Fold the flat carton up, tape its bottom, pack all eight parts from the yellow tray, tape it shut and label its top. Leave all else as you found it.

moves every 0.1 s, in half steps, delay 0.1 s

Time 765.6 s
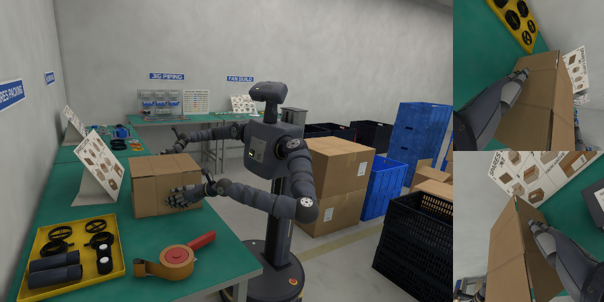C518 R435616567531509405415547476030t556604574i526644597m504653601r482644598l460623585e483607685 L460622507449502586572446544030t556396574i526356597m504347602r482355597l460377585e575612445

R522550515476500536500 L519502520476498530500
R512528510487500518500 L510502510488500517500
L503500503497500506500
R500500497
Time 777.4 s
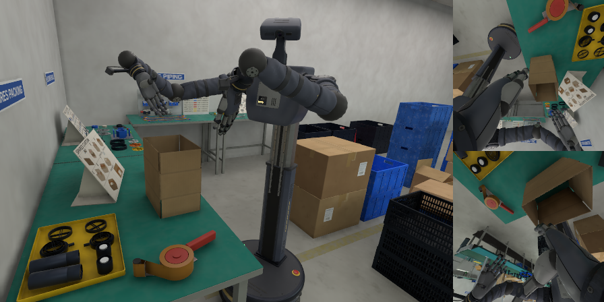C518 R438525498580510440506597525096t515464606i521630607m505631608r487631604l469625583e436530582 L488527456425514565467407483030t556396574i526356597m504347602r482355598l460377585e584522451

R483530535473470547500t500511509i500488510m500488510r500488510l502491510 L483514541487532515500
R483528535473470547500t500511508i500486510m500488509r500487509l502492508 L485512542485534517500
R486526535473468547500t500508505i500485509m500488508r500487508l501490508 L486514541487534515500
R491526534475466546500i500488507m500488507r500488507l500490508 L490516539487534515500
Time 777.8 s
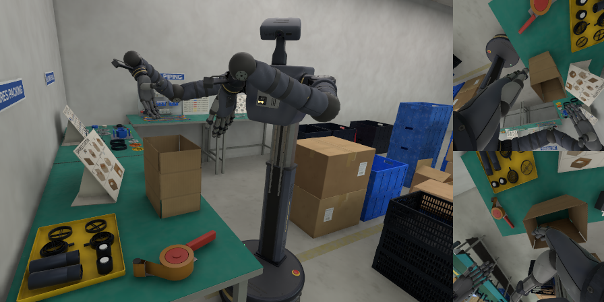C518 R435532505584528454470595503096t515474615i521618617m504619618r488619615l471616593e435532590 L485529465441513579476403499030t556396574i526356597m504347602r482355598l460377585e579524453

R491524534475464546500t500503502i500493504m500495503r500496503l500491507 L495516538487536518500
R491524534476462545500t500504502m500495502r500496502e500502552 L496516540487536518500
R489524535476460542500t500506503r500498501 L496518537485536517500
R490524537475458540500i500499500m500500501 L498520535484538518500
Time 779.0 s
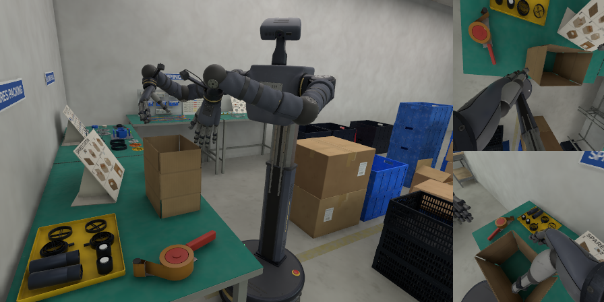C518 R427551531553584488453518414096t515487623i521605624m504606625r488607622l472604602e440534628 L487544487514534593533410529030t556396574i526356597m504347602r482355598l460377585e565528459

R493522539468454530500 L505530514485540519500e494486500
R492522541468454530500 L504530513485538519500
R492522541467454529500 L503532511484538518500
R492522541465454527500 L501532510484538518500
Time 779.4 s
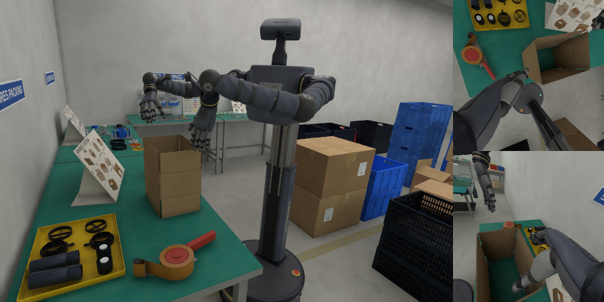C518 R425556539537591483485488402096t515488623i521605624m504606625r488607622l472604602e445531640 L488552490534548581554419525030t556396574i526356597m504347602r482355598l460377585e564526460

R492524544464456526500 L498532507487536518500
R492526544463456524500 L497534506487536518500
R490526545461456523500 L496534504487536518500
R492524541463458522500 L496530501488532517500
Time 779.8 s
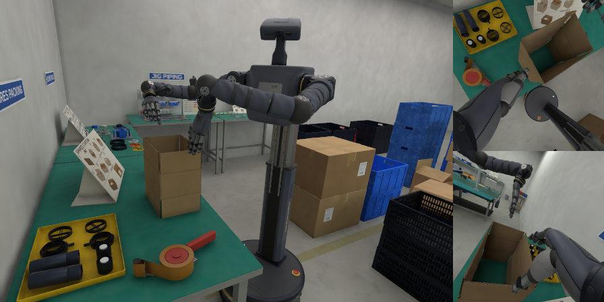C518 R422561548527591468523461411096t515488623i521605624m504606625r488607622l472604602e449537645 L488560491548562563570430515030t556396574i526356597m504347602r482355598l460377585e562528461

R495518524478474512500 L497518500493520510500
R500506506 L500506500
R503500500501498501500
R504500499
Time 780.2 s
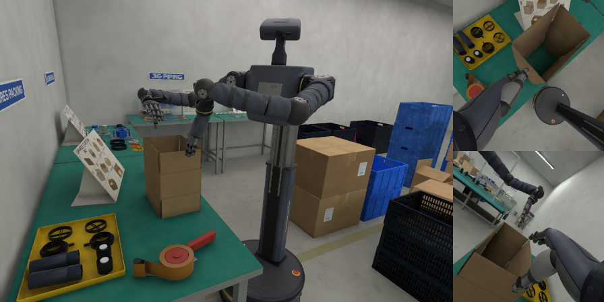C518 R420564553526586456543449426096t515488623i521605624m504606625r488607622l472604602e452545643 L488564491552569551577437507030t556396574i526356597m504347602r482355598l460377585e561530462

hold
hold
hold
R504520493 L496516507
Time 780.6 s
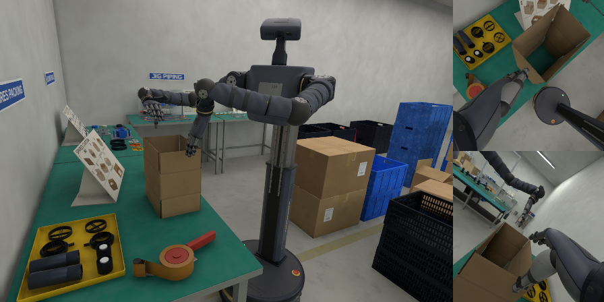C518 R421564553525587457544450425096t515488623i521605624m504606625r488607622l472604602e452545643 L488564491552569551577437507030t556396574i526356597m504347602r482355598l460377585e561530462

R510538485e503514494 L492532515
R512544481e504516493 L491538520
R510542482 L490536518
R512544483 L490538518
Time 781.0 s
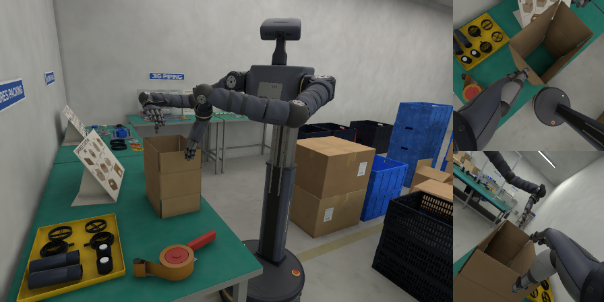C518 R423571551525587457544450425096t515488623i521605624m504606625r488607622l472604602e452548642 L486570494552569551577437507030t556396574i526356597m504347602r482355598l460377585e560532464

R512542481 L489534521
R518524472 L484520529
R522508462 L478508538
R525504460 L478504543
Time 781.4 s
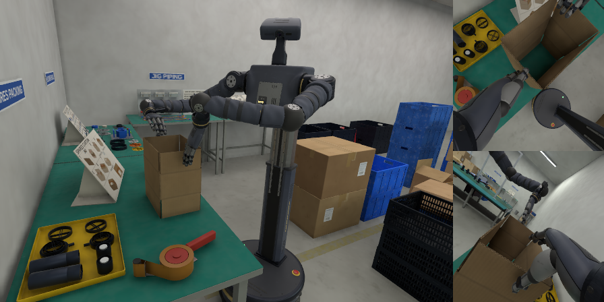C518 R426579546525587457544450425096t515488623i521605624m504606625r488607622l472604602e454553639 L483577499552569551577437507030t556396574i526356597m504347602r482355598l460377585e557536467

R525508460 L478506543i501502502
R525516460t500504501 L478512543i503502502
R524524461500500500500t500507503 L479516545i504501501e475500521
R519534465504500502500t501509503 L483518541i505499499e480494516
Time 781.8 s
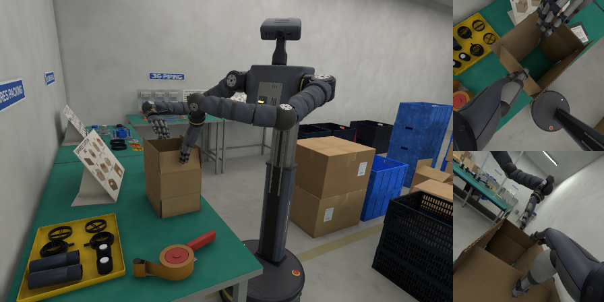C518 R431580537525587458544451425096t514482621i521605624m504606625r488607622l472604602e453556635 L478578508551569551577437509029t556396574i521358598m504347602r482355598l460377585e552537471

R518538469507500504500t501510504 L486520538i506499498e484490512
R516542474511500506500t501510504 L492522532i505499498e486488508
R515544475513500507500t502510504 L495524527i501499499m504500501e491490505
R513546476517500509500t502511504 L498526518m505501502
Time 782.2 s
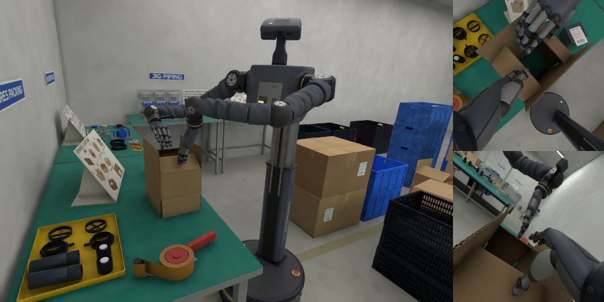C518 R435588531521591464546458422096t514484622i521605624m504606625r488607622l472604602e453558631 L475582515550570551577437509030t556396574i527357597m498346600r482355598l460377585e548534473

R512548481521500511500 L501526510m506502503
R509544480524500513500t502508502 L504520502m507501502
R505536482528500518500 L506514497m507502502
R500530483532500519500 L506510495m507502502
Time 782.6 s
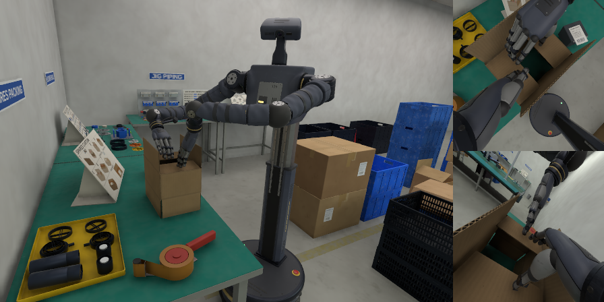C518 R437598527513597479550476417096t516492624i521605624m504606625r488607622l472604602e451559625 L475586517550570551578438509031t556396574i527356596m502344600r482355598l460377585e548535474

R496526484531500518500t500501500 L506498495
R495516491518500510500t499500500 L504454499m502503504
Rt498499500 L499412501m497501501
R499506501t498498500m500501501 L494414505497500506500m496500500e499450487
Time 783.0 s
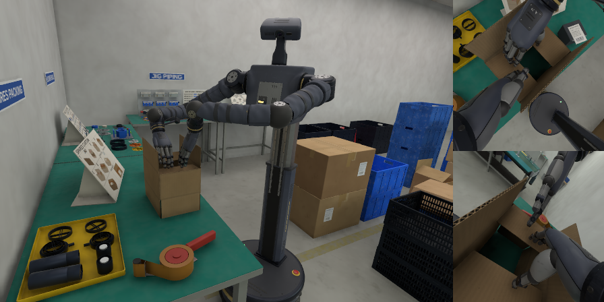C518 R436602524500600500551500414096t517493624i521605624m504606625r488607622l472604602e447558617 L476583516551569551577437508030t556396574i527356596m509347602r482355598l460377585e549534473

Rt497497499 L493440513490498515500e505460485
R499504501500500500500t497497499 L491488517478496526500
R499504501t497496498 L492530518471496539500m499500500
Rt498495498m499501500 L502546520468496544500e533520477
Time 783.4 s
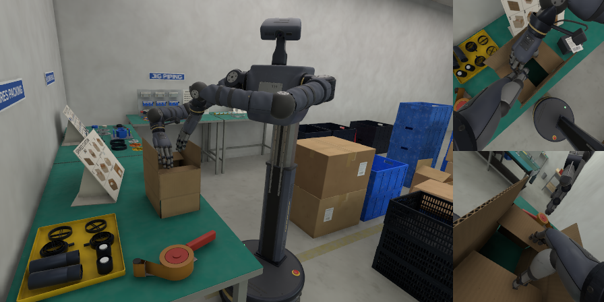C518 R436603524500600500551500414096t516492624i521605624m504606626r488607622l472604602e447558617 L474571519542579545584448514030t556396574i527356596m505347602r482355598l460377585e550526470

R499504501500500500500 L514546520466494546500e533526480
Rt497496499 L523542522466492546500
Rt499497499 L531540521466490546500
L535536519466488546500
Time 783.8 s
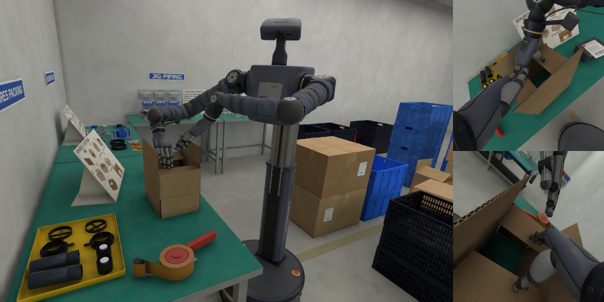C518 R436603524500600500551500414096t514489623i521605624m504605626r488607622l472604602e447558617 L475581522513596525594480526030t556396574i527356596m504347602r482355598l460377585e557531465

Rm500501499 L536534521465488544500
L535532522465488544500
Rt501499499m500502499 L529528522466486540500
L515516513479490525500
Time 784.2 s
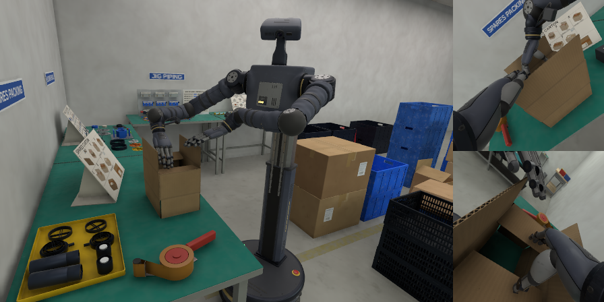C518 R436603524500600500551500414096t514487622i521605624m504606625r488607622l472604602e447558617 L483589526474596495590527535030t556396574i527356596m504347602r482355598l460377585e559541467

L504506504
Rt501499501m500500501 Le496494501
Rt501507502i500496501m500497501
Rt501518504i500490503m500494502
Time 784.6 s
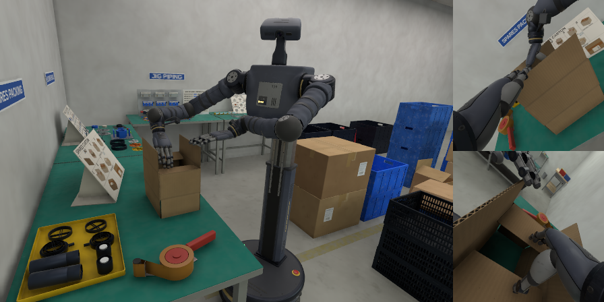C518 R436603524500600500551500414096t514487622i521605624m504606625r488607622l472604602e447558617 L485591527463592485585540536030t556396574i527356596m504347602r482355598l460377585e558546470

Rt501525504i500488503m500493501
Rt501515504i500495502m500496501
Rt500502501i500502499m500499500
Rt500494500i500505499m500501500 L497506497
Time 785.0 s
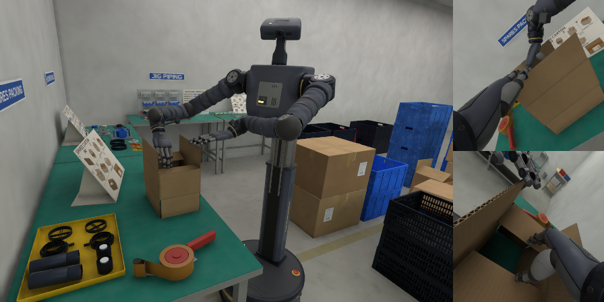C518 R436602524500600500551500414077t515506627i521594627m504602626r488607622l472604602e447558617 L485591527464592485585539536030t556396574i527356596m504347602r482355598l460377585e558545470

Rt500490498i500508498m500503499r500501499l500501499 L489524494
Rt500485496i500511496m500506498r500502499l500502498 L479538487
Rt500484495i500510496m500508498r500503499l500504497 L464534479
Rt500486495l500502498 L455530473e494498503
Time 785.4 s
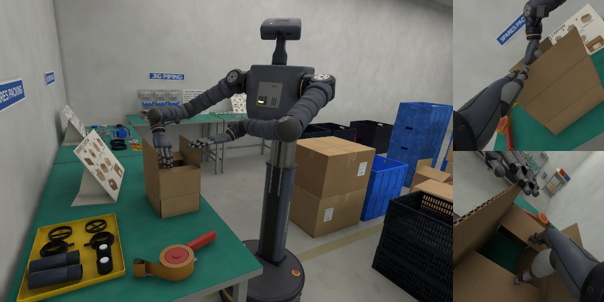C518 R436603524500600500551500414090t515497626i521602626m504603625r488608621l472603603e447558617 L482596526464592485585539535030t556396574i527355595m504347602r482355598l460377585e558547471

Rt500490496m499506499 L455538473e491498505
R497490500t501493498 L461542476i500504505
R496444498t501497499 L478538485i500504505
R494402500m500502500l500502499 L492530494i500505506r501503503
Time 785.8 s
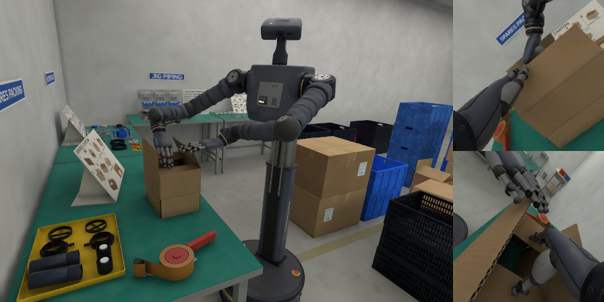C518 R437601525500600500551500414096t516482621i521604625m504610623r488610621l473602603e447557617 L473600520461591484584542535033t556396574i527352591m504345600r482353595l460377585e557547472

R496386504t499502500m500499500 L497524497i500505507m500502502r501503504l501501501
R490394518t499503501m500498501l499503498 L496526496i500505506
R472424549l499504498e486452538 L487542493i500507508m500502502r500503503l501501502
R454454576 L482560490i500508509r500503503l500499500
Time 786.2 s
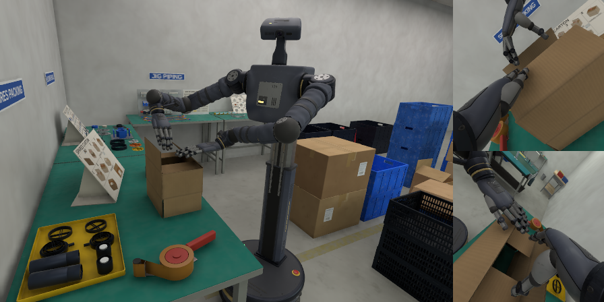C518 R436582525500600500551500414096t516483620i521604625m504611623r488610621l473604603e443549618 L471603519462591485584541535032t556396574i527353592m504347602r482354596l460378585e557549472

R442472593l499503498 L483570491m500499500e498526518
R448480588l499503498 L490566495i500506507r500502502e497522520
R472488549l500502499 L499540499t499500501r500499499e498514513
L503502500t500501502i500503503m500499498
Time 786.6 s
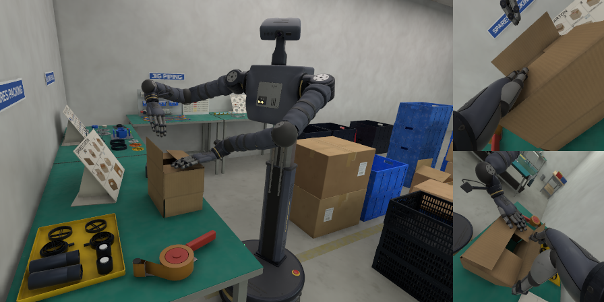C518 R424571545500600500551500414096t515485621i521604625m504609624r488610621l472605602e443538633 L466616517463592485584540536028t555395573i527358599m504346602r483357599l460377585e557553476

Rl500502499 L507454502t499500502
L507412502t500501502i500502502r500499500e494452473
R500500500 L506394503i500501501m500499499e490440471
L504402504t501500500i500499499e491446479
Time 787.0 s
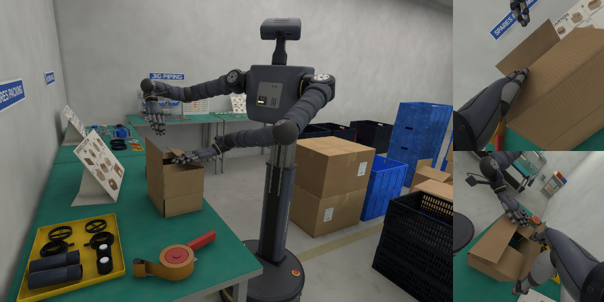C518 R423571546500600500551500414096t515485621i521604625m504609624r488610621l472607600e443537633 L467606517463592485585540536027t555396575i527360601m504348604r482355598l460377585e556549473

L503444503i500497497m500498497r500499498
Li500496496m500497496
L500500497
Lm500498497r500499498
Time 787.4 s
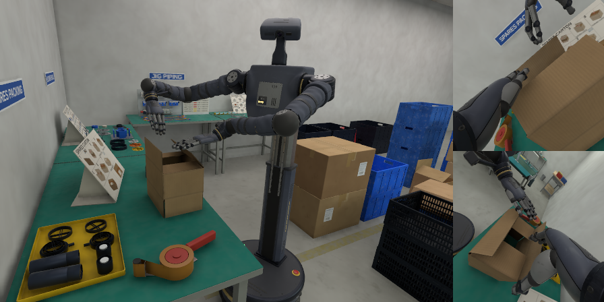C518 R423570546500600500551500414096t515485621i521604625m504609624r488610621l472607600e443537633 L468593518464592485585539535029t556396575i527358599m504347603r482355598l460377585e555542470

Lm500498497
hold
L501492501m500498497
L500484500
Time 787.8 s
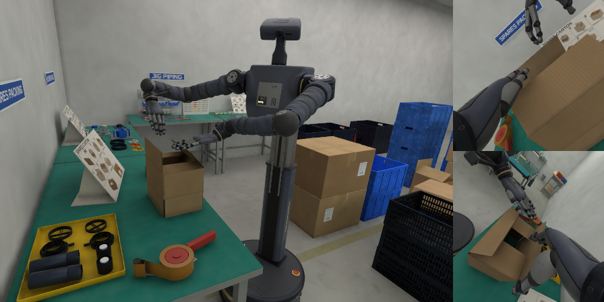C518 R423571546500600500551500414096t515485621i521604625m504609624r488610621l472607600e443537633 L468593517464592485585539536030t556396575i527356597m504347603r483358601l460377585e555541470

L499486499
L501494499m500498497
Lm500498497
Lm500497496
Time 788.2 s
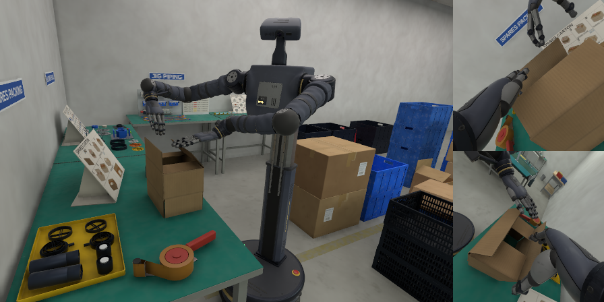C518 R423571546500600500551500414096t515485621i521605625m504609624r488610621l472607600e443537633 L468591517464592485585539536029t556396575i527356597m504348604r483358601l460377585e555540470

Lm500496495r500497497
Lt507504501i500501501
Lt526527511i498505504m500498497
Lt527560528i496506505m500512506r502504503l502500500
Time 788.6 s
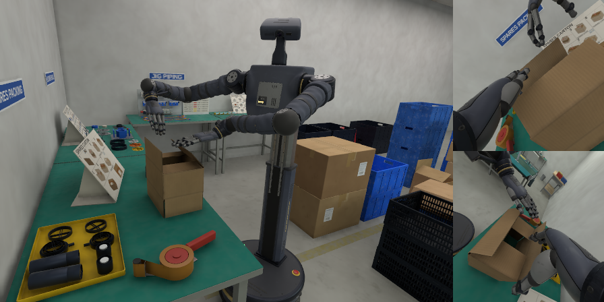C518 R423571546500600500551500414096t515485621i521605625m504609624r488610621l472607600e443537633 L468591517464592485585539536032t560399576i527357598m504347603r483355598l460377585e555540470

Lt501589537i495508506m500519508r503507504l505499499
Lt456600527i497509506m500520505r504512505l507498498
Lt434581504m500506497r503507502l506498498
Lt451543493m500501496l504499499
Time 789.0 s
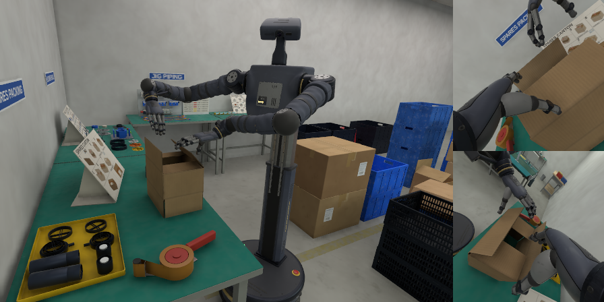C518 R423571546500600500551500414096t515485621i521605624m504609624r488610621l472607600e443537633 L468591517464592485585539536096t553504618i522368606m504368611r487366604l467375584e555540470

Lt476520490m500501498r501502500
Lt492508493
Lt495504496
Lt498501498e508520503
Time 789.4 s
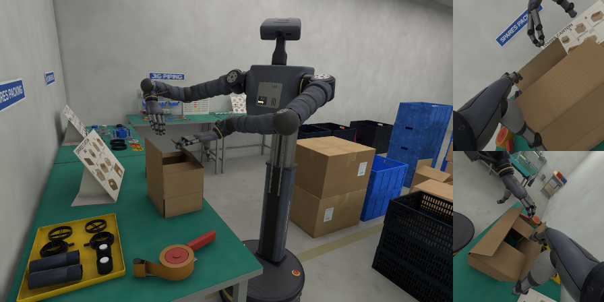C518 R423571546500600500551500414096t515485621i521605624m504609624r488610621l472607600e443537633 L468591517464592485585539536096t516536607i521370607m504369608r488369604l469375583e555540470

L499500501e522554509
Le532572516
Le535574522
L501498499e533572526
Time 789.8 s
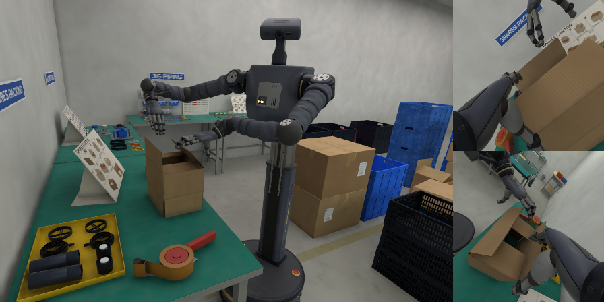C518 R423570546500600500551500414096t515485621i521605624m504609624r488610621l472607600e443537633 L468591518464592485585539536096t515536606i521370607m504369608r488369604l469375583e559550472

Le533570532
Le531568539
Le528566545
Le528562550
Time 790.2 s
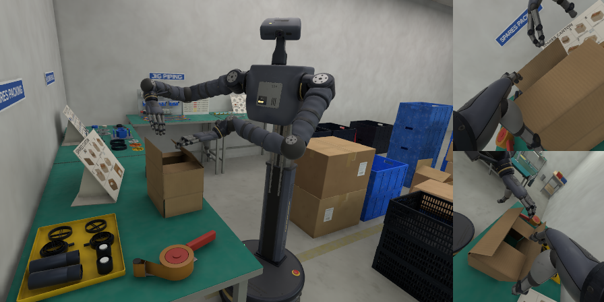C518 R423571546500600500551500414096t515485621i521605624m504609624r488610621l472607600e443537633 L468591517464592485585539536096t515536606i521370607m504369608r488369604l469375583e566565479

Le523548545
hold
hold
hold
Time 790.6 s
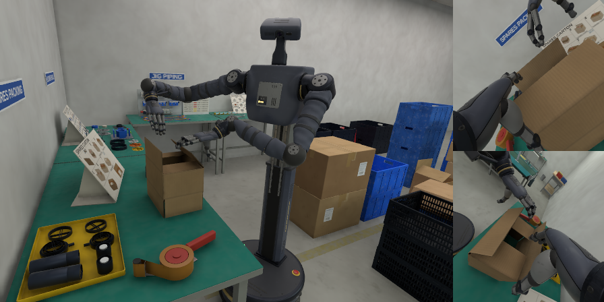C518 R423570546500600500551500414096t515485621i521605624m504609624r488610621l472607600e443537633 L468591518464592485585539536096t515536606i521370607m504369608r488369604l469375583e571575487

hold
L524516461500504497500
L548532422500508494500
L558536407502512490500
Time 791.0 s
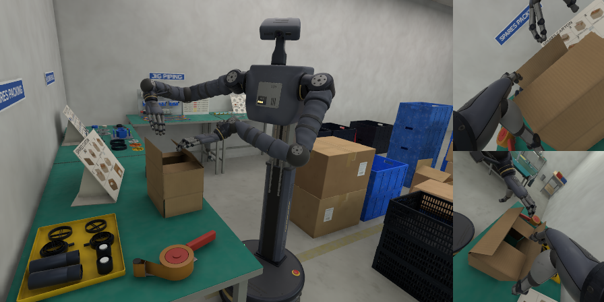C518 R423571546500600500551500414096t515485621i521605624m504609624r488610621l472607600e443537633 L470592514465592485586538534096t515536606i522370607m504369608r488369604l469375583e574575485

L558536407502512490500
L555536410502512490500e581462440
L553536414503514489500e575454443
L552536412503514489500e569450451
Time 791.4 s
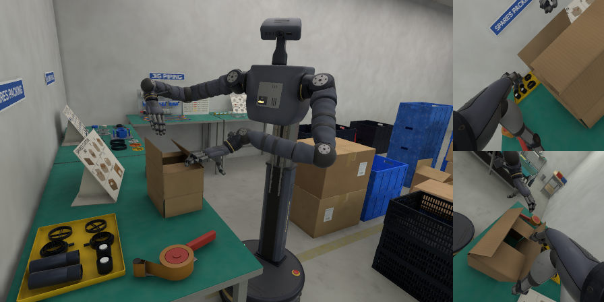C518 R423570546500600500551500414096t515485621i521605624m504609624r488610621l472607600e443537633 L484602492471595490592530525096t515536606i522370607m504369608r488369604l469375583e592569471

L553536411502514490500e563448457
L555536410500514489500
L556538411502514487500
L553536411502514487500
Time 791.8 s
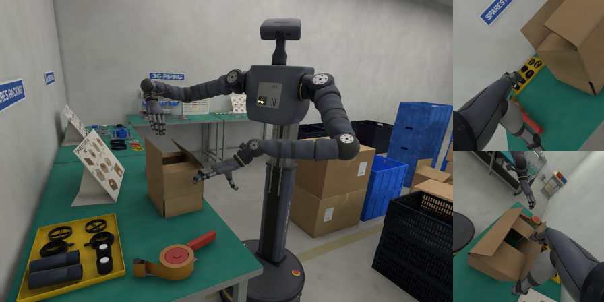C518 R423571546500600500551500414096t515485621i521605624m504609624r488610621l472607600e443537633 L496610472479597494596522515096t515536606i522370607m504369608r488369604l469375583e607558461

L552536412502514487500
L552534415503514489500
L551534417503514489500
L549532418502512490500e498462486
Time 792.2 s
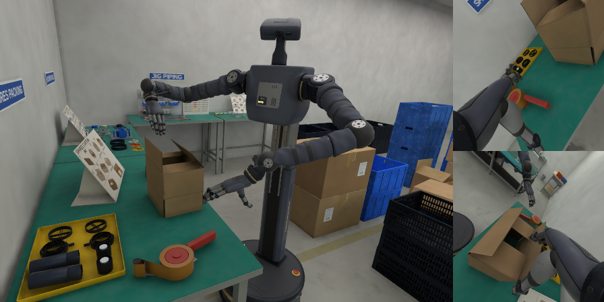C518 R423571546500600500551500414096t515485621i521605624m504609624r488610621l472607600e443537633 L509618453487599497599513504096t515536606i522370607m504369608r488369604l469375583e613545455

L549532418502510490500e504496499
L549534418502512490500
L552536415502514490500
L553536414502512490500
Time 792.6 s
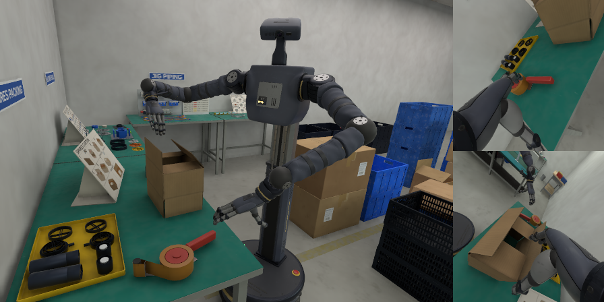C518 R423571546500600500551500414096t515485621i521605624m504609624r488610621l472607600e443537633 L520625434495600499600505496096t515536606i522370607m504369608r488369604l469375583e613542454

L553536414500512492500
L540526437500508494500
L518512475
hold
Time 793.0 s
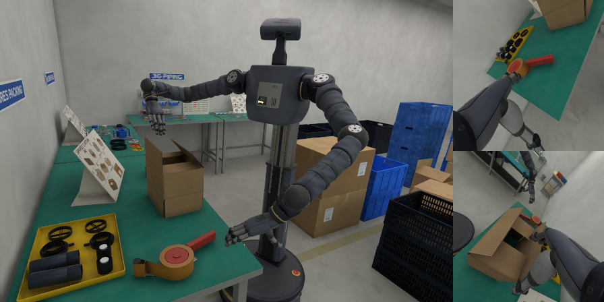C518 R423571546500600500551500414096t515485621i521605624m504609624r488610621l472607600e443537633 L530632419499600501599501489096t515536606i521370607m504369608r488369604l469375583e609549456

hold
hold
hold
B501500498
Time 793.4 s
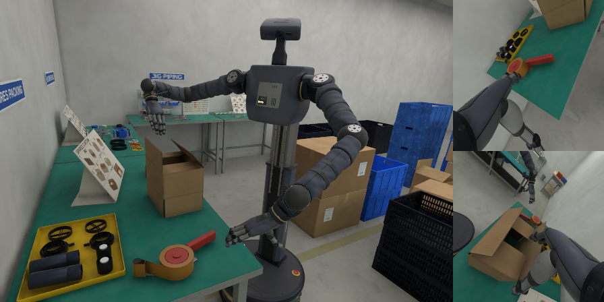C518 R423571546500600500551500414096t515485621i521606624m504609624r488610621l472607600e443537633 L530632419500600500599500489096t515536606i522370607m504369608r488369604l469375583e609549457

B507500489
B518500472
R494502500 L493502498 B528499455
L489506497500502497500 B535498443
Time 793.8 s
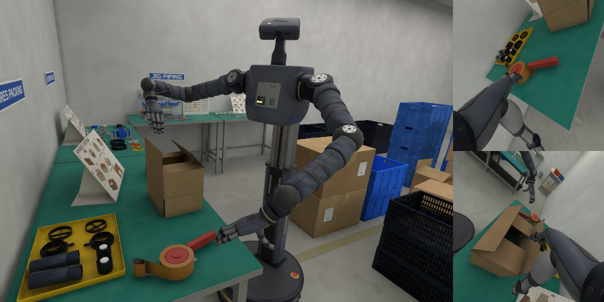C518 R419570551500600500546500411096t515485621i521606624m504609624r488610621l472607600e443537635 L518631417499600500599501483096t515536606i522370607m504369608r488369604l469375583e602549452

R490506498 L489504500 B538498440
B536498444
B530499453
B521499468
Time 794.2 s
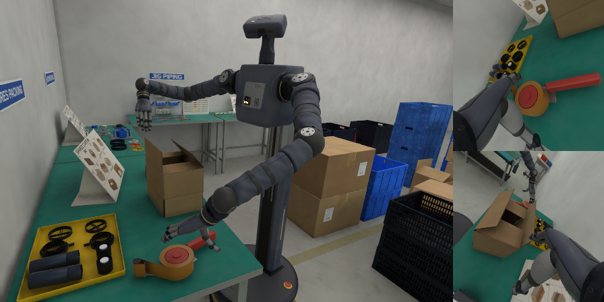C518 R403571566501600500529500404096t515485621i521606624m504609624r488610621l472607600e444537646 L477633417501600500594499465096t515536606i522370607m504369608r488369604l469375583e567549437

L510496499 B509500485
R507496499
hold
R504498499 L504498502
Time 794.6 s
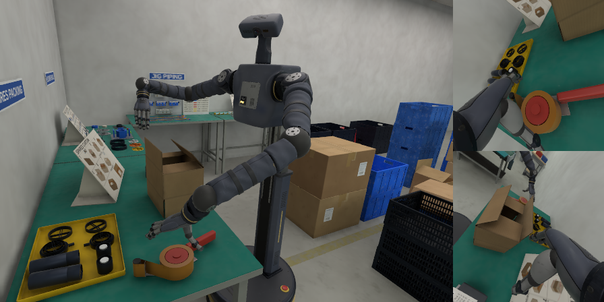C518 R402571570500600500525500403096t515485621i521606624m504609624r488610621l472607600e445537649 L469632418501600500592499461096t515536606i522370607m504369608r488369604l469375583e555549433

hold
hold
hold
hold
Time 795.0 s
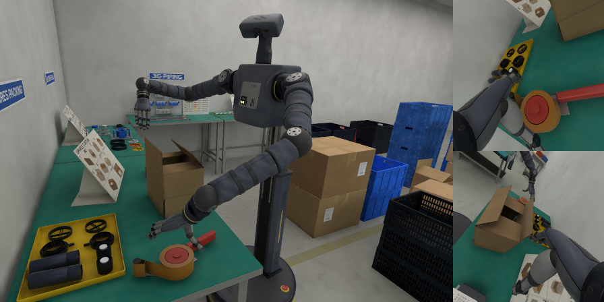C518 R402571570500600500526500403096t515485621i521606624m504609624r488610621l472607600e445537649 L469632418501600500592499461096t515536606i522370607m504369608r488369604l469375583e556549433

hold
R520500454496512498500 Lt500494506i500508507m500506505r500508507l501504505
R538502406493526498500 Lt500490509i500511509r500511509
R544504390490532498500 Li500506505m500506505r499505504l501504505
